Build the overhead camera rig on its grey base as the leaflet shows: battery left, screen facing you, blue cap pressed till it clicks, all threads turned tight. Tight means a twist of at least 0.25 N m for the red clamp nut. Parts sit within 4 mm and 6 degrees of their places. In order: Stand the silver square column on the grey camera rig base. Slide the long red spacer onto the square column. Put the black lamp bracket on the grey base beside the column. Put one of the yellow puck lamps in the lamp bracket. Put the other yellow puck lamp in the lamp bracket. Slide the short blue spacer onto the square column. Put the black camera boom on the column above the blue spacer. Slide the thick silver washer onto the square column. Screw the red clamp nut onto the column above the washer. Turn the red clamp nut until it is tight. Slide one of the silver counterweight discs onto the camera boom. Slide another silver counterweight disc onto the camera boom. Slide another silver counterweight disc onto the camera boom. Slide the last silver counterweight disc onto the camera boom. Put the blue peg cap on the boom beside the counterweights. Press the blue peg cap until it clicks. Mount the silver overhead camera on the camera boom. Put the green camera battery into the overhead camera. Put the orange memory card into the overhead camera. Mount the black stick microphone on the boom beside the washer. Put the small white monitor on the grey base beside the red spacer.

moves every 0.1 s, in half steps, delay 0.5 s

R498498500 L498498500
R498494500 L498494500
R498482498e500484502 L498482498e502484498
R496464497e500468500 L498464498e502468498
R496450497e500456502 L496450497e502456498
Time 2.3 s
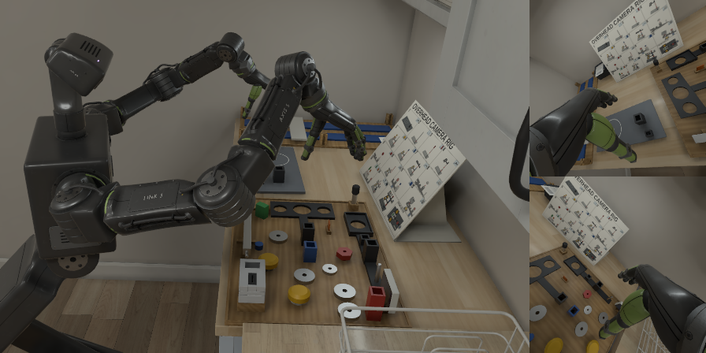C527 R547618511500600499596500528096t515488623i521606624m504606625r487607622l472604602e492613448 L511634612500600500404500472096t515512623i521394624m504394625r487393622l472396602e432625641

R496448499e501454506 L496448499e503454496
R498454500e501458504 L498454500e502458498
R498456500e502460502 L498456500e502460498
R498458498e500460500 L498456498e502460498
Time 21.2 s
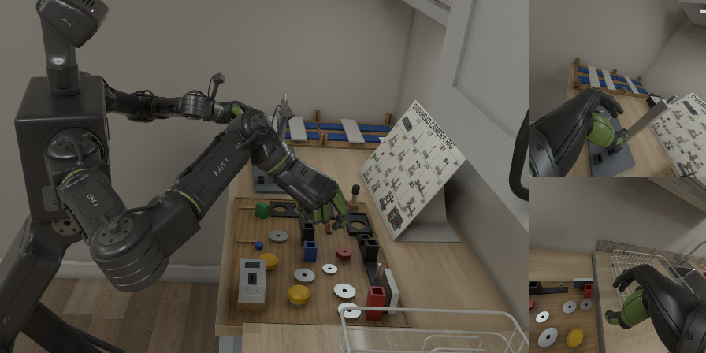C527 R540629459525594522585489449046t515516624i524577626m506577625r490540566l479539560e462611402 L505642619589546498498498400029t515475624i523431626m507431626r490459564l478461559e412647643

R531532509512534488500 L472462512511524522500
R531534507512534488500 L474462512513524522500
R533536509512534488500 L474462510515526520500
R533536509510534487500e537516540 L472464510515526520500
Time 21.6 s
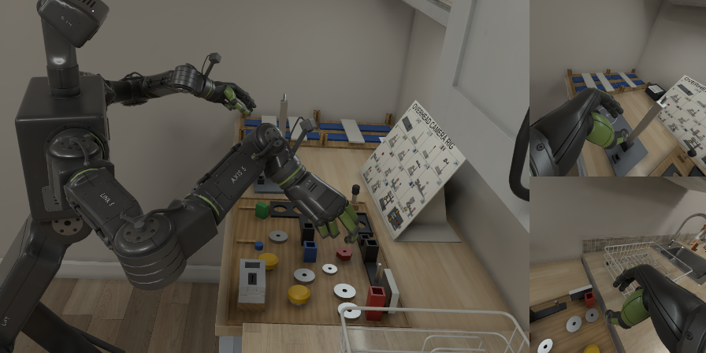C527 R549638461537590524566492426046t515516624i524578626m506577625r490540566l479539560e470614407 L498632621575564484476504403029t515475624i523431626m507431626r490460566l478461560e403633651

R533538509508534487500e536514542 L470466510515526520500
R535540509508534487500 L470466510517526519500e487474504
R537544512508534487500 L470466510518524517500
R537546512506534485500 L470468512518524517500
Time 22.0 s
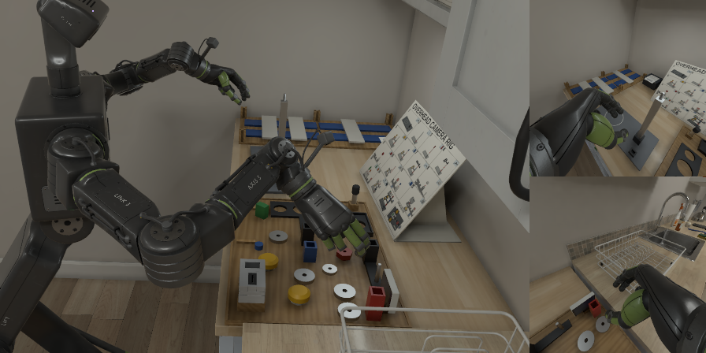C527 R557645463551584520545495411046t515516624i524578626m506577625r490540566l479539560e477619414 L492625624560577478458507410029t515475624i523431626m507431626r490460566l478461559e398625653

R537556510506534485500 L470470512520526517500
R539562510504532484500 L468470509522526515500
R527558508503522490500 L464470511522524513500
R514550504501510496500 L462472512522524513500
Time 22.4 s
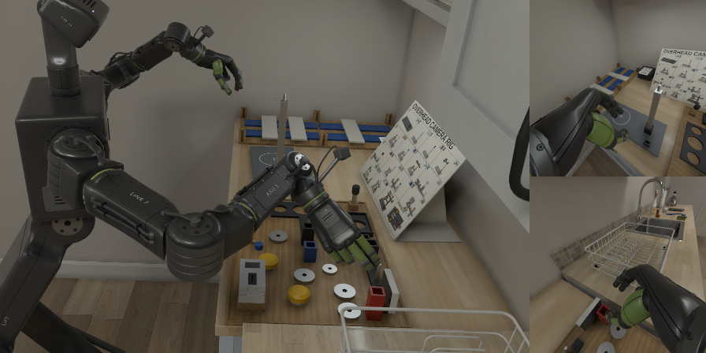C527 R565653465561578512523497403046t515516624i524578626m506577625r490540566l479539560e483621421 L486619626545586478442510419029t515475624i523431626m507431626r490460566l478461559e396621654

R504530499500502498500 L458472512523526511500
R498512498 L454474511523526511500
L449476515523524509500
L447476516523524508500
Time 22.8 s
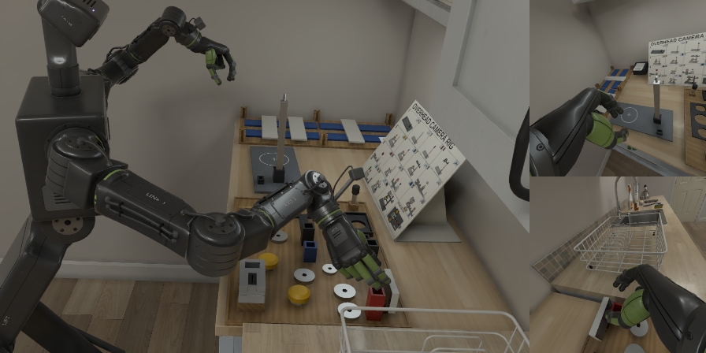C527 R574666467570571499499500400046t515516624i524578626m506577625r490540566l479539560e490629434 L479613628531594485427513433029t515475624i523431626m507431626r490460566l478461559e395617654

L449478517519520507500
L454478513514514504500
L471484508
L488492502
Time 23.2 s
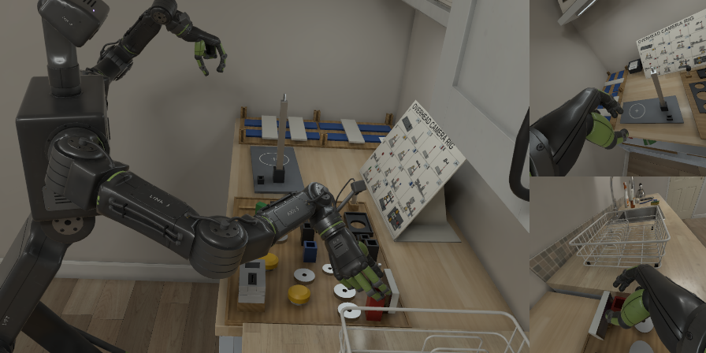C527 R575672467571570498497500400046t515516624i524578626m506577625r490540566l479539560e490633438 L468607633520598498413516453029t515475624i523431626m507431626r490460566l478461559e388614654

L498498498500500502500
hold
hold
hold
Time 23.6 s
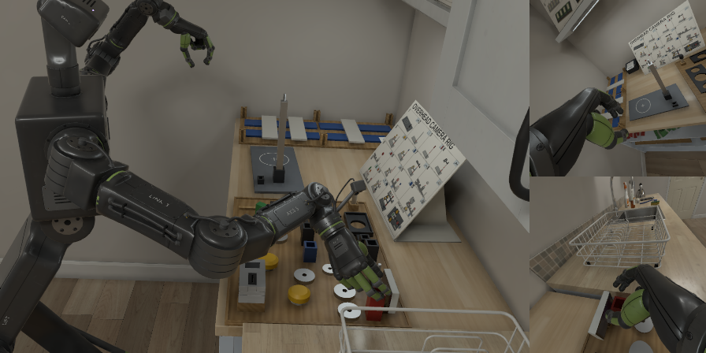C527 R575671467571570498497500400046t515516624i524578626m506577625r490540566l479539560e490633438 L458603636517598507408518465029t515475624i523431626m507431626r490460566l478461559e380612653

hold
L496498497
R499498496 L497498495
hold
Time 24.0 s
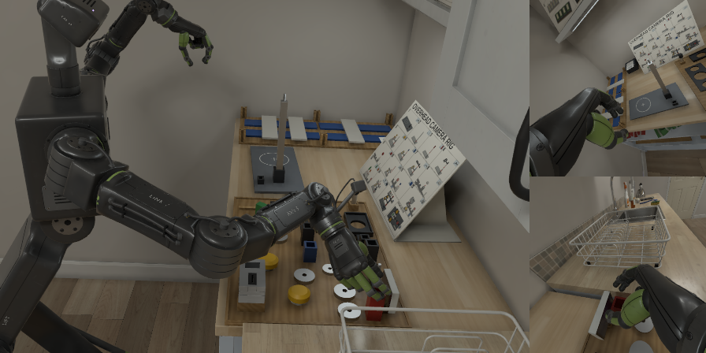C527 R575672467571570498497500400046t515516624i524578626m506577625r490540566l479539560e490633438 L459603636516599506408517465029t515475624i523431626m507431626r490460566l478461559e381612654

hold
hold
R494514497500500502500
R493530495499500504500
R493540495499500506500
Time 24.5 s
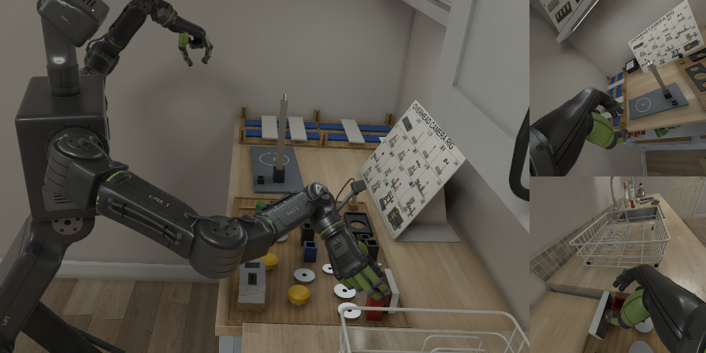C527 R575671467571570498497500400046t515516624i524578626m506577625r490540566l479539560e490633437 L458603636516599506408517465029t515475624i523431626m507431626r490460566l478461559e381612654

R495542495
R497534495500498502500
R496526497e500504502
R498512498
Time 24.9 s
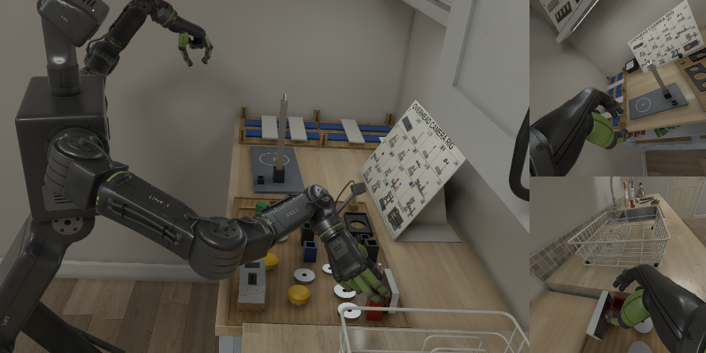C527 R574674467570571498497500400046t515516624i524578626m506577625r490540566l479539560e490633437 L458603636516599506408517465029t515475624i523431626m507431626r490460566l478461559e381612654

R498502500
hold
Rt500506500i500493500m500494500
Rt500512500i500487500m500488500
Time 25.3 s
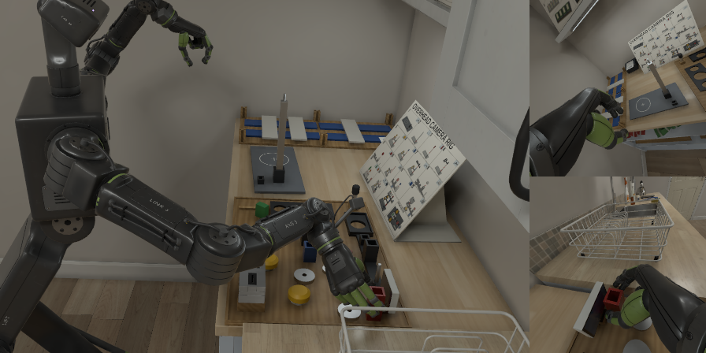C527 R573683466568573498498499400046t515516624i524578626m506577625r490540566l479539560e489637438 L458603636516599506408517465029t515475624i523431626m507431626r490460566l478461559e381612654

Rt500512500i500487500m500488500
R498498498t500499500i500497500m500497500
Rt500508498i499496498m500497498r500501499l500500499
Rt502520494i498491497m500493496r500500497l500500497
Rt503529491i498487496m500488495
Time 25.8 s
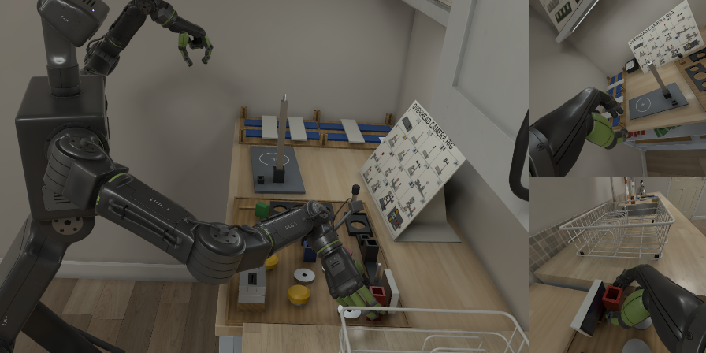C527 R573683466569573498498499400044t515517624i524576626m506576625r490540566l479539560e490637438 L458603636516599506408517465029t515475624i523431626m507431626r490460566l478461559e381612654

Rt503527491r500500497l501500497
R498496498i498485496m499487495r500500497
R498486498r500500497l501501498
R498472498r500500497l500500498
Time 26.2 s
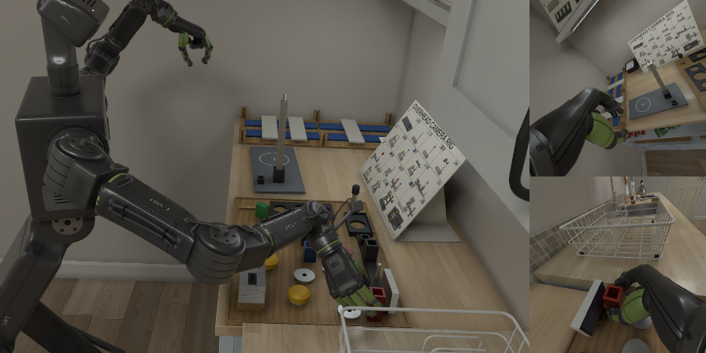C527 R573683466569573498498499400029t515524624i524567626m506567625r490540566l479539560e490637438 L458603636516599506408517465029t515475624i523431626m507431626r490460566l478461559e381612654

R498460498
R498456498i499485495r500501497l500500498
R498458500
R498466500
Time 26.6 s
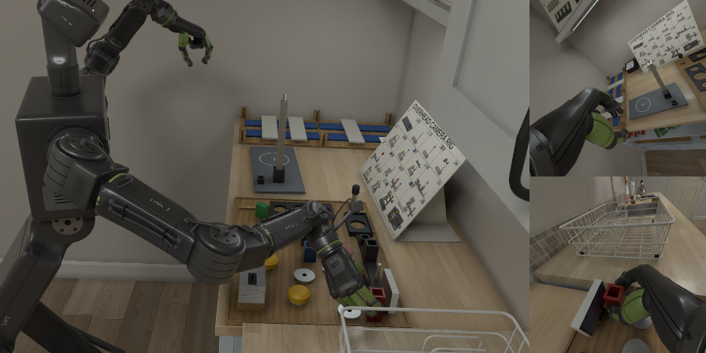C527 R573683466568573498498499400025t515527624i523567625m506567625r490540562l479539556e490637438 L458603636516599506408517465029t515475624i523431626m507431626r490460566l478461559e381612654

R498482498t502527491r499501499l500501499
hold
hold
R498498500r500501499l500501499
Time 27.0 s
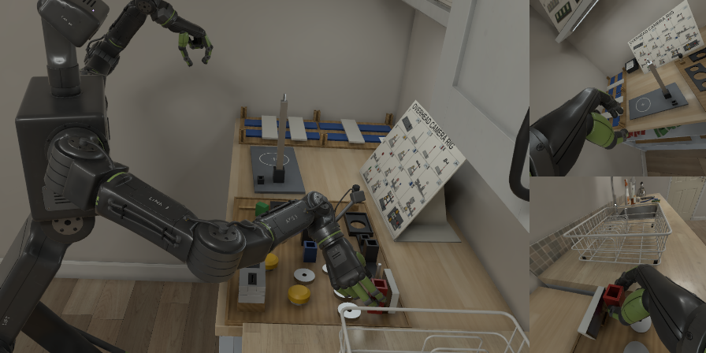C527 R573676466568573498498499400025t515526624i523566626m506566625r491540559l479539554e490634437 L458603636516599506408517465029t515475624i523431626m507431626r490460566l478461559e381612654

hold
hold
hold
R498498500
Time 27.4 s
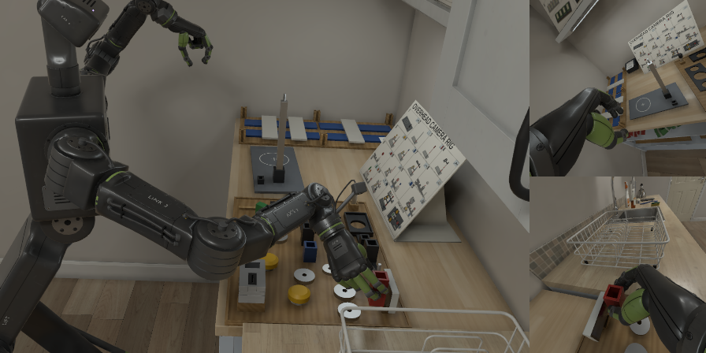C527 R573672466568573498498499400025t514526624i524566625m506566625r490541557l478541552e490633436 L458603636516599506408517465029t515475624i523431626m507431626r490460566l478461559e381612654

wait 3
R494478513t504527491r500501500
R488458528500498500500
R480444552500490500500e512478514
R474444569500484500500e512474514
R470444576500480500500
R470446580502476500500
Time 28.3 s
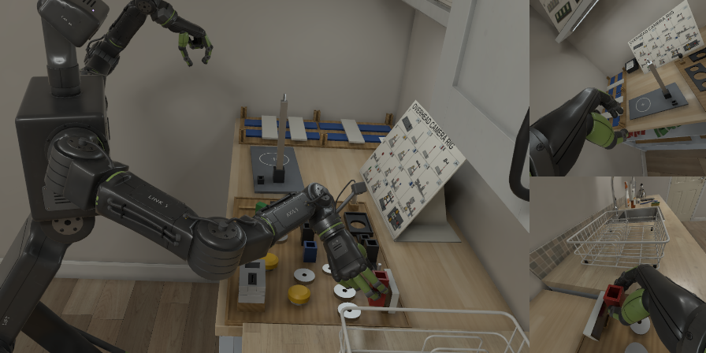C527 R573672466568573498498499400025t514526624i524566625m506566625r490542556l478542551e490633437 L458603636516599506408517465029t515475624i523431626m507431626r490460566l478461559e381612654

R471448583502474500500
R472450581502472500500e511480522
R470452580502470500500e511478522
R470450580502468498500e511478524
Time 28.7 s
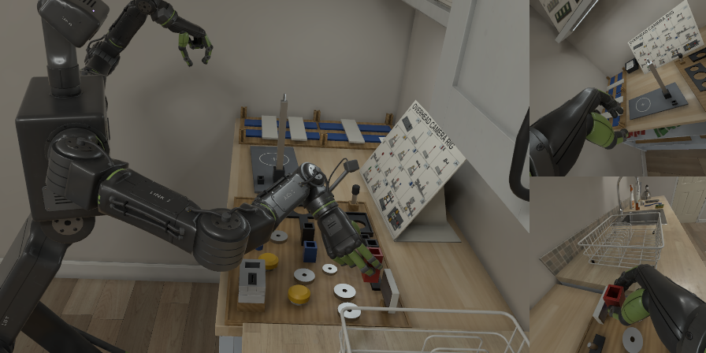C527 R570662477569573502504499400025t515526624i524566625m506566625r490543556l478542551e492629439 L458603636516599506408517465029t515475624i523431626m507431626r490460566l478461559e381612654

R469452582502468498500e510478526
R471452583502466500500
R471452583502464500500
R471454583502464500500
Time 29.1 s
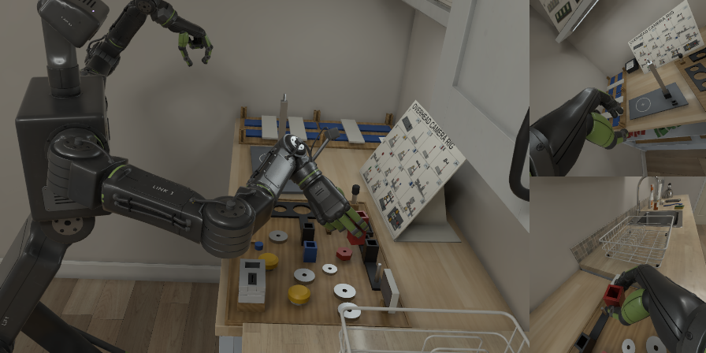C527 R563650498566573518526500403025t515526624i524566625m506566625r490543556l478542551e495624445 L458603636516599506408517465029t515475624i523431626m507431626r490460566l478461559e381612654

R471454583502464500500
R471456583502464500500e507474531
R472456581502464500500
R472456581502464500500t504527490m500488496
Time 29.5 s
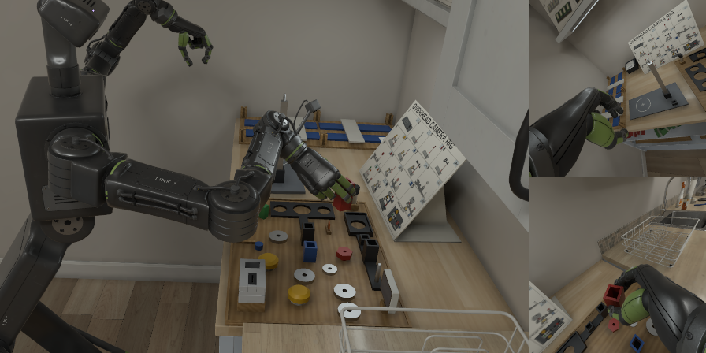C527 R557641515561572533546501411025t515526624i524566625m506566625r490543556l478542551e497620449 L458603636516599506408517465029t515475624i523431626m507431626r490460566l478461559e381612654

R471456583502464500500
R471456585502464500500
R471456585502464500500e501474545
R471456585502466500500
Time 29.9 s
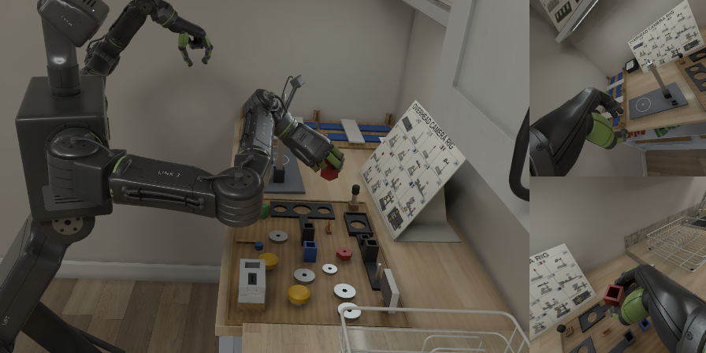C527 R550631537548572550571502429025t515526624i524566625m506566625r490543556l478542551e499615458 L458604636516599506408517465029t515475624i523431626m507431626r490460566l478461559e381612654

R471458585500466500500
R471458587502466500500
R471458587502468500500
R471460587502470500500e489474561
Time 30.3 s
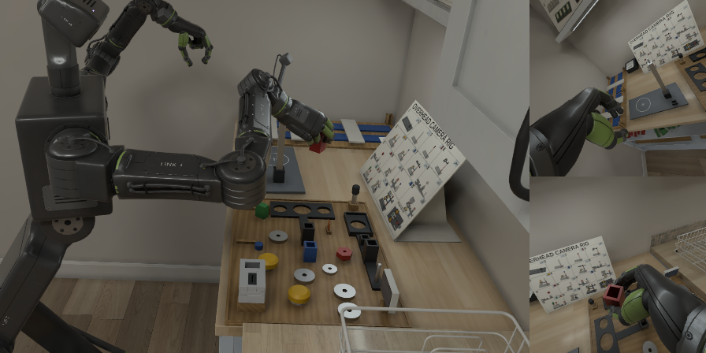C527 R544623554534572560585503448025t515526624i524566625m506567625r490543556l478542551e499612465 L458603636516599506408517465029t515475624i523431626m507431626r490460566l478461559e381612654

R471462587502472500500
R471462587502472500500
R471464589502474502500
R468468590500476502500e464456576
